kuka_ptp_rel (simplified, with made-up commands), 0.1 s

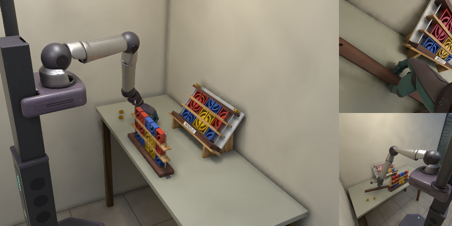R joints -7 89 24 76 63 -46 -41, 587 157 15, 0 0 -100, 89 -46 0, 32, tips 15 23 124, 23 70 125, 6 70 125, -10 40 63, -21 40 57. Torso joints 889. Base. Camera -317 -1326 960, 51 73 -45, 83 -56 4

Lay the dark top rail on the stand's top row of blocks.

PTP_REL {A1 0.17, A2 -0.99, A3 0.16, A4 0.97, A5 0.30, A6 -0.18, A7 -0.12}
GRIP(17.2)
SET_little({little_x -0.4, little_y 0.1, little_z -1.2})
